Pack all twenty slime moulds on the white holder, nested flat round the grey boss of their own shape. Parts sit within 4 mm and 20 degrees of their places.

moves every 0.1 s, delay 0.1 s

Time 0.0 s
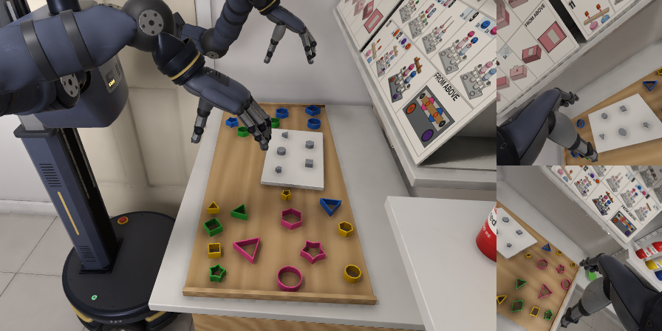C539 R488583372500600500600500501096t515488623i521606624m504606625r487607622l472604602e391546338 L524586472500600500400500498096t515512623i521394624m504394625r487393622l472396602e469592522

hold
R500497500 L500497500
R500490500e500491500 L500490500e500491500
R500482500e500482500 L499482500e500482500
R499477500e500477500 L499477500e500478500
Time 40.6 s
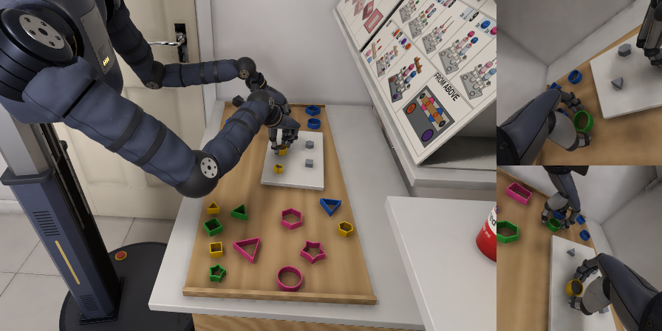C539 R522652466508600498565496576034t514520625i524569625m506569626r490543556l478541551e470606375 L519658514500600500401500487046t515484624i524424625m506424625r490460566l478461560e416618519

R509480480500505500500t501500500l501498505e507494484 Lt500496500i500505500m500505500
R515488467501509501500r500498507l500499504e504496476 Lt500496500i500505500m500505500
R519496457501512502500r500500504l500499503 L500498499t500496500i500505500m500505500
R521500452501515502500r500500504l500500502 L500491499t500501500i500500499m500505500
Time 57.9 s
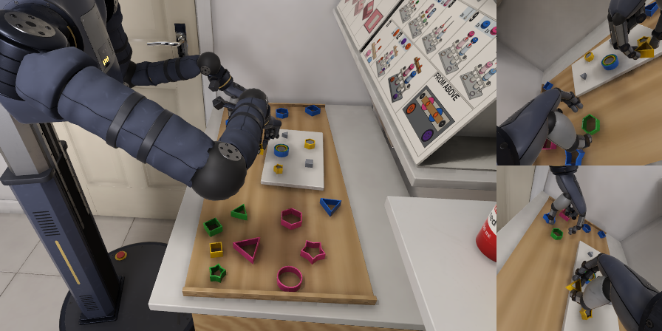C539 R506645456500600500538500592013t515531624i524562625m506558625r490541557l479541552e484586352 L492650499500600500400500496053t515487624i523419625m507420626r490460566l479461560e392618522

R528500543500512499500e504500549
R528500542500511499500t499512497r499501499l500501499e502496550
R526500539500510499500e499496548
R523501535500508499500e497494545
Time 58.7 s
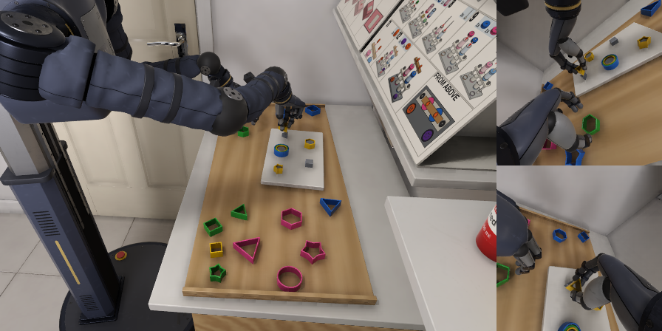C539 R527646487499600500561501579013t515531625i524562625m506558625r490542556l478542551e484582393 L492650499500600500400500496053t515487624i523419625m507420626r490460566l479461560e392618522

R503507504
Rt500510497m500495498r500501500
Rt500508498i499496499m500496499
hold
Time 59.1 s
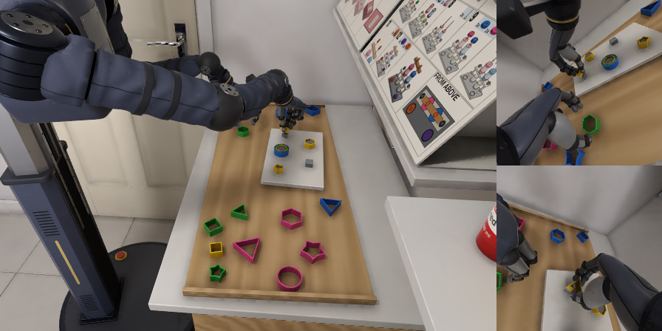C539 R528649489500600500563500578013t515531625i524562625m506558625r490543556l478542551e482582398 L492650499500600500400500496053t515487624i523419625m507420626r490460566l479461560e392618522

hold
R500501499501497498500l500500501
R499502499501494496500
R499503499501495497500
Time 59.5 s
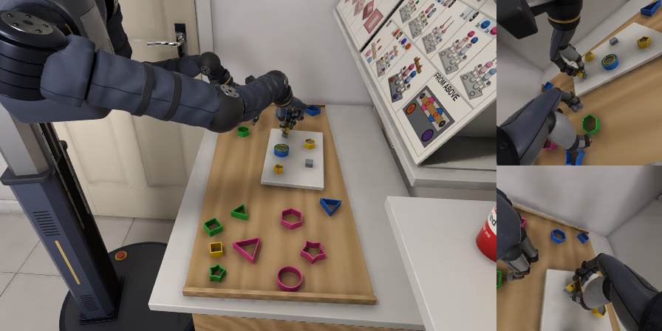C539 R528649489502600501560498580014t515531625i524562625m506559626r490543556l478542551e482583397 L492650499500600500400500496053t515487624i523419625m507420626r490460566l479461560e392618522

R499503500
R500504500
R500504500
R500505500
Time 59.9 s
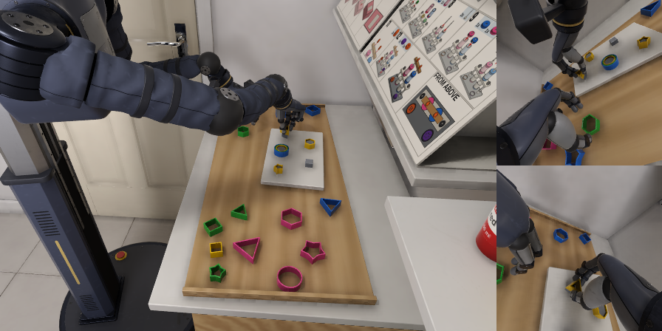C539 R528651489504600502558496582014t515531625i524562625m506559626r490543556l478542551e482584396 L492650499500600500400500496053t515487624i523419625m507420626r490460566l479461560e392618522

R500506500
R500507500t500510497i499495498m500495498
R500507500t500509498m500496498
R500506500
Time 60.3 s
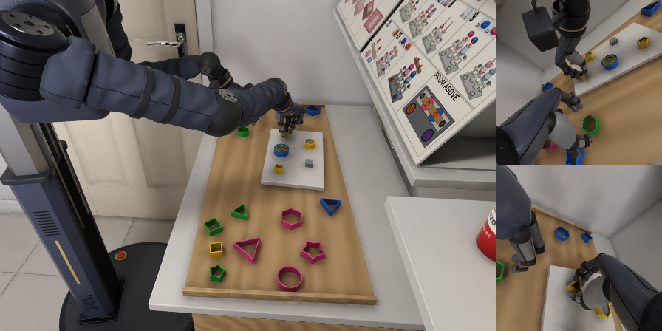C539 R528654488504600502558496582014t515531625i524562625m506558626r490543556l478542551e481585397 L492650499500600500400500496053t515487624i523419625m507420626r490460566l479461560e392618522

R500503500
R500501500
Rt500510497
hold
Rm501496498
R500501500t500512497i498494498m500495498l500500499 L500501500t500499500m500501500
L500506500t500494500i500503500m499503499r500500499l500500499
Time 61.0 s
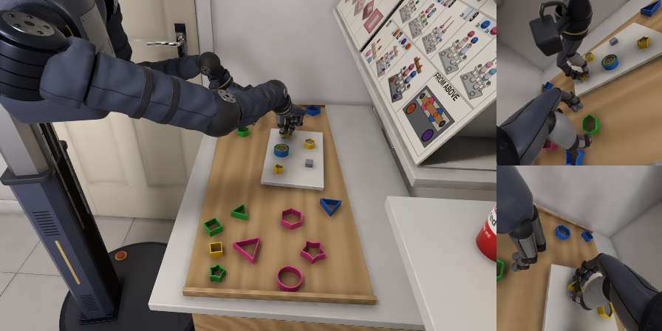C539 R528655488504600502558496582014t515531624i524561625m506558625r490543556l478542551e480586397 L492650499500600500400500496053t515487624i523419625m507420626r490460566l479461560e392618522

L501512500t500499500i501500500m500501500l500500499
L501515500i500501500l500499500
L500515501m500499500l500500501
L500512501
